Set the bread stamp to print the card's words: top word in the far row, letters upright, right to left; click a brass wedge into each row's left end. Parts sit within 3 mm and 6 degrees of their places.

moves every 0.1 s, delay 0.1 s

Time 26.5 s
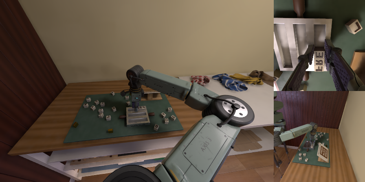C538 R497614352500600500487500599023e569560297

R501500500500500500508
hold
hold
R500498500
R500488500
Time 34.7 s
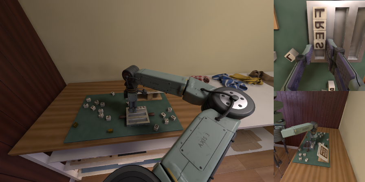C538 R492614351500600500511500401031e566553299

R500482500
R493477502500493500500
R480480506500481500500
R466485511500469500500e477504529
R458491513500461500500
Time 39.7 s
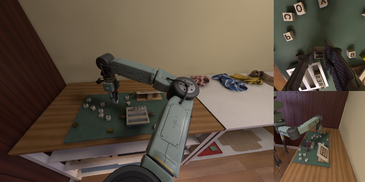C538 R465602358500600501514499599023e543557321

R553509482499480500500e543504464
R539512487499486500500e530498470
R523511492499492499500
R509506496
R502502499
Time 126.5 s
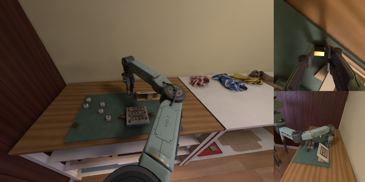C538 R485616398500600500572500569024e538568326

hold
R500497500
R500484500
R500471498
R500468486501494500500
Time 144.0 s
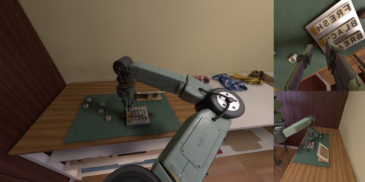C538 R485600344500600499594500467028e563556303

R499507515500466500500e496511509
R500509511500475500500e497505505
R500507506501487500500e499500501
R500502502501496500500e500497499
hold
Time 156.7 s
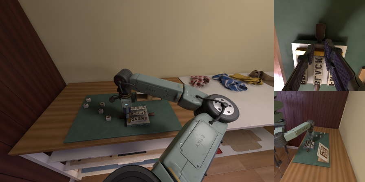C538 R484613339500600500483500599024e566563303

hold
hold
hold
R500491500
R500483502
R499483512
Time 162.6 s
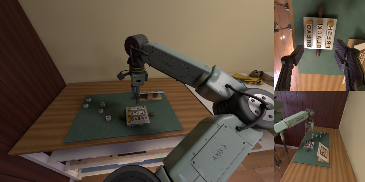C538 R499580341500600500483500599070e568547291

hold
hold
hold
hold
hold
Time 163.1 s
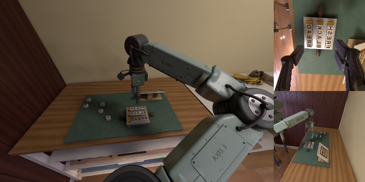C538 R499580341500600500483500599070e568547291

done
